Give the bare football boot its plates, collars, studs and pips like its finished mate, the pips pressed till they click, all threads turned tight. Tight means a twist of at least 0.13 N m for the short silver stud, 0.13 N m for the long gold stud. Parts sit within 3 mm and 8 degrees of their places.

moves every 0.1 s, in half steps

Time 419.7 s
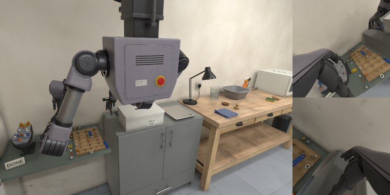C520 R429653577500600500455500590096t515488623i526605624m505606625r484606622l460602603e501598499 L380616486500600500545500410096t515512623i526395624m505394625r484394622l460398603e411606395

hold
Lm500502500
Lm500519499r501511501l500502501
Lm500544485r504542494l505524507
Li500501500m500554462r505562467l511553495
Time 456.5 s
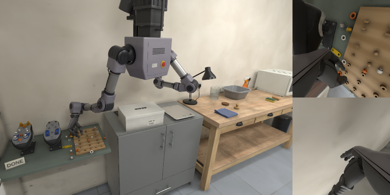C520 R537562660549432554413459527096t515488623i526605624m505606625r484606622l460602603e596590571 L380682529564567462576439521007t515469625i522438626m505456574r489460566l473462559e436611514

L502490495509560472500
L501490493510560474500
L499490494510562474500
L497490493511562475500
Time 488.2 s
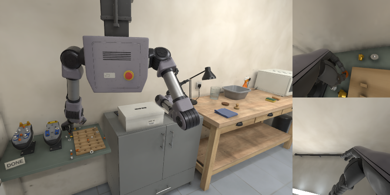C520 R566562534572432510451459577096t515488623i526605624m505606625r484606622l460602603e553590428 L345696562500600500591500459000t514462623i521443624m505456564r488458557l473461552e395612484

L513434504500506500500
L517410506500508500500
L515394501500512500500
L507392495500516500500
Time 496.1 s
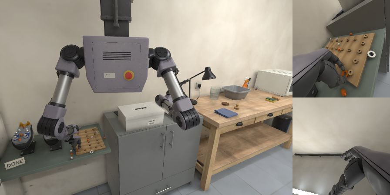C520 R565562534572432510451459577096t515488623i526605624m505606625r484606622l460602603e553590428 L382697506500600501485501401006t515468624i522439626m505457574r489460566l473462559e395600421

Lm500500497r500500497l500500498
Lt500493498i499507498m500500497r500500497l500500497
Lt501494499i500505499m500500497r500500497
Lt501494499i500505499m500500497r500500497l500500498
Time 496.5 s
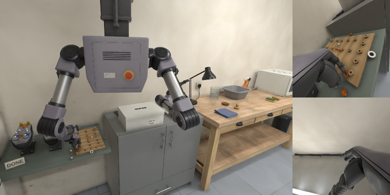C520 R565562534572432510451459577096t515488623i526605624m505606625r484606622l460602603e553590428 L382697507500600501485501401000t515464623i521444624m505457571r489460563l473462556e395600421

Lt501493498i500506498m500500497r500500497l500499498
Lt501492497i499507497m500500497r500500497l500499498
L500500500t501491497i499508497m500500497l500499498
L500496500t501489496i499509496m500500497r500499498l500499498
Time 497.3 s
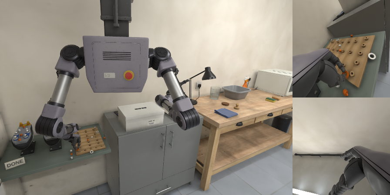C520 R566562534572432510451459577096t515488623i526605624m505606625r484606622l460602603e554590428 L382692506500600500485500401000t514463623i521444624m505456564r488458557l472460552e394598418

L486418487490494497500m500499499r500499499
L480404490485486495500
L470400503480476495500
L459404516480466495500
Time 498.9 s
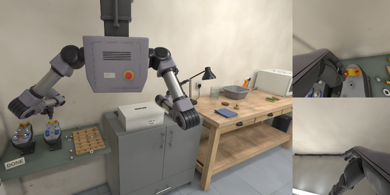C520 R565562534572432510451459577096t515488623i526605624m505606625r484606622l460602603e554590428 L327648534503600497587496450000t514463623i521445624m505455563r488457556l472460551e353588441

L472526511505486504500
L491524505502494501500
L497516501
hold
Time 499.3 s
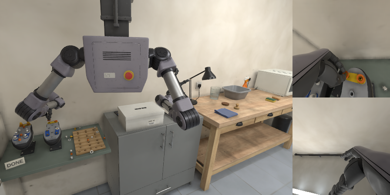C520 R566562534572432510451459577096t515488623i526605624m505606625r484606622l460602603e553590428 L321652536502600500591499458000t514463623i521445624m505455563r488457556l472460551e357592444

hold
hold
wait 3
L498506499503500499500
L496512498504500497500
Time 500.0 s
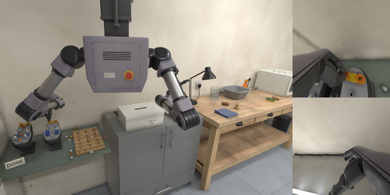C520 R566562534572432510451459577096t515488623i526605624m505606625r484606622l460602603e553590428 L321653536502600501591499458000t514463623i521445624m505455563r488457556l472460551e357592444

L498512499
L500510500
L500508500
L500506500
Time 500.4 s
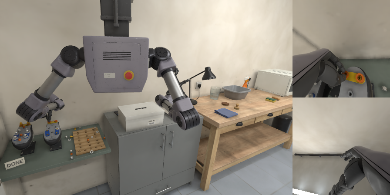C520 R566562534572432510451459577096t515488623i526605624m505606625r484606622l460602603e553590428 L321655536503600502591498458000t514463623i521445624m505455563r488457556l472460551e358593444

L500506500
L500506500
L500504500
hold
hold
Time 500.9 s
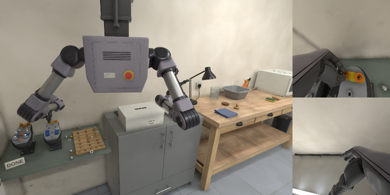C520 R566562534572432510451459577096t515488623i526605624m505606625r484606622l460602603e553590428 L321656536503600502591498458000t514463623i521445624m505455563r488457556l472460551e359594444

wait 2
Lt502491497i499508497
Lt502497499i500503499m500501504r500501504l500501503
Lt501503501i500497501m500502508r500501505l501502507
Lt501505501i501494501m500500506r500503507l500501506
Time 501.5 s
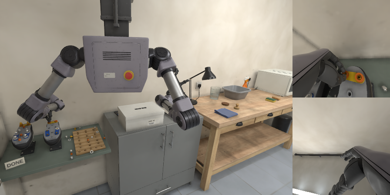C520 R566562534572432510451459577096t515488623i526605624m505606625r484606622l460602603e553590428 L321656536503600502591498458000t515464624i521443625m505456569r488459560l473462556e359594444

Lt500505501m500500506r500502507l500501505
Lm500500504
hold
hold
L500494500m500500501
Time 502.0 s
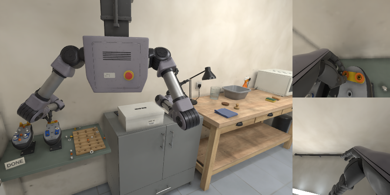C520 R566562534572432510451459577096t515488623i526605624m505606625r484606622l460602603e553590428 L321656536503600502591498458006t515468624i522438625m505456574r489460566l473462560e359594444

L500488500
L504478500500492500500
L516464503500480500500
L534460508500462500500
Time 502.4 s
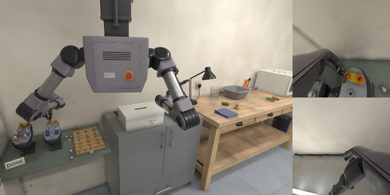C520 R565562534572432510451459577096t515488623i526605624m505606625r484606622l460602603e553590428 L322652536502600502593499464006t515468624i522438625m505456574r489460566l473462560e358593445

L552468512498444499500
L568482515498432499500
L574498518497430501500
L574514516497428501500
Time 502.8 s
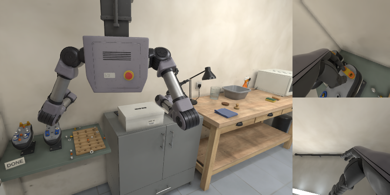C520 R566562534572432510451459577096t515488623i526605624m505606625r484606622l460602603e553590428 L335647539501600503600498509006t515468624i522438625m505456574r489460566l473462560e377607459

L575526514497428501500
L572538512496430500500
L567552512496430500500
L557572510497432501500
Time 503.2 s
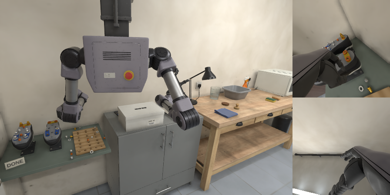C520 R566562534572432510451459577096t515488623i526605624m505606625r484606622l460602603e553590428 L350655541500600501582499558006t515468624i522438625m505456574r489460566l473462560e396613478

L547594505497434501500
L534612499498440499500
L514616494500452500500
L500610491500464500500
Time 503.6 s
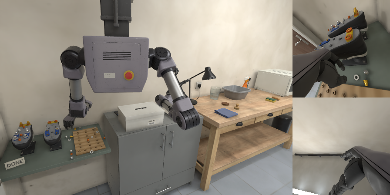C520 R566562534572432510451459577096t515488623i526605624m505606625r484606622l460602603e553590428 L357678541499600500550501587006t515468624i522438625m505456574r489460566l473462560e400611491

L493582492500480500500
L490558493500490500500
L493538492
L494520495
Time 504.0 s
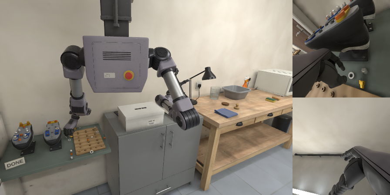C520 R565562534572432510451459577096t515488623i526605624m505606625r484606622l460602603e553590428 L355691540499600499541501591006t515468624i522438625m505456574r489460566l473462560e398608498

L496508498
hold
hold
hold
hold
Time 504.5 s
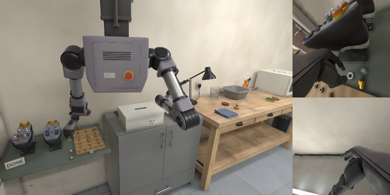C520 R566562534572432510451459577096t515488623i526605624m505606625r484606622l460602603e553590428 L355692540499600499541501591006t515468624i522438625m505456574r489460566l473462560e398608498

hold
hold
L497510501
L494518504
L493522505500498500500
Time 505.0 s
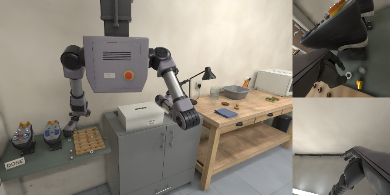C520 R566562534572432510451459577096t515488623i526605624m505606625r484606622l460602603e553590428 L354695540499600499541501591006t515468624i522438625m505456574r489460566l473462560e397607501

L494520504
L496518500
L498514499
L501510498
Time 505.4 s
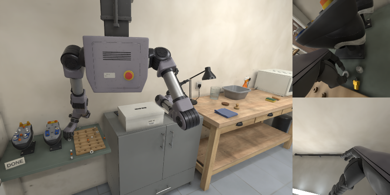C520 R565562534572432510451459577096t515488623i526605624m505606625r484606622l460602603e553590428 L353699540499600499540501592006t515468624i522438625m505456574r489460566l473462560e397604506

L502508501
hold
hold
hold
hold
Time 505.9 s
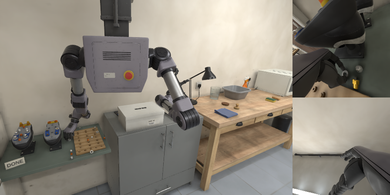C520 R565562534572432510451459577096t515488623i526605624m505606625r484606622l460602603e553590428 L354699540499600499540501592006t515468624i522438625m505456574r489460566l473462560e397603507

hold
Li500503500
Li499505500
hold
Lt501496499i500503499
Lt501492498i500505497m500500498r500499498l500500498
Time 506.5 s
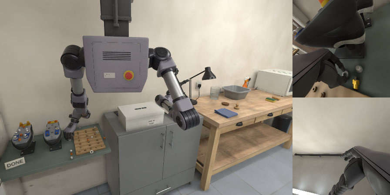C520 R565562534572432510451459577096t515488623i526605624m505606625r484606622l460602603e553590428 L354699540499600499540501592005t515469624i521442626m505456574r489460566l473462560e397603507

Lm500500497r500500497
Lt501492498i500506498m500500497r500500497l500500497
Lt501494499i500506499m500500497r500500497
Lt501493498i500507498m500500497r500500497l500500498
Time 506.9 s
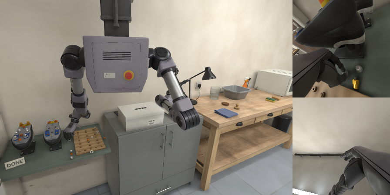C520 R565562534572432510451459577096t515488623i526605624m505606625r484606622l460602603e553590428 L354699540499600499540501592000t515464623i521444624m505456571r489460563l473462556e397603507

Lt501492497i500508497m500500497r500500497l500500498
Lt501490497i499508497m500500497r500500497l500500498
Lt501489497i499509496m500500497l500500498
L500498500i499510496m500500497r500499498l500499498
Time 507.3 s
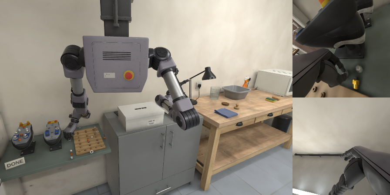C520 R565562534572432510451459577096t515488623i526605624m505606625r484606622l460602603e553590428 L354699540499600499540501592000t515464624i521445625m505456567r489460559l473462554e397603507

L500492500
L498486499t501489496m500499497r500499498l500499498
L502476501500502500500
L507464503500504500500
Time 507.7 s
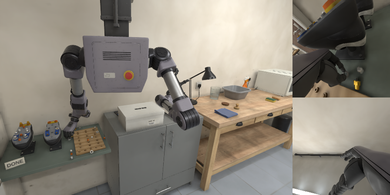C520 R565562534572432510451459577096t515488623i526605624m505606625r484606622l460602603e553590428 L354696541499600499541501591000t515463624i521444625m505455563r488459557l473461552e397605503

L514444502501510498500r500499499l500499499
L518416500501516498500
L519398493500524500500
L520390485500532500500
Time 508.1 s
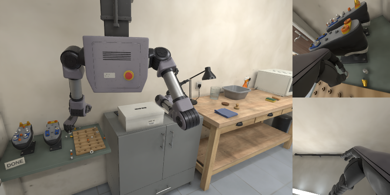C520 R565562534572432510451459577096t515488623i526605624m505606625r484606622l460602603e553590428 L357679540500600500551500586000t514463624i521444625m505455563r488458556l472460551e400611489

L516394472500540500500
L509398458500548500500
L504408446499556502500
L499420437499560502500
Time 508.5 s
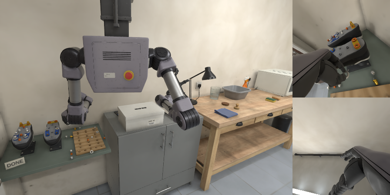C520 R565562534572432510451459577096t515488623i526605624m505606625r484606622l460602603e553590428 L359658532500600501577500564000t514463623i521444625m505455563r488458556l472460551e404614470

L492434425500562500500
L485448415500564500500
L480468408500558500500
L477488400500548500500
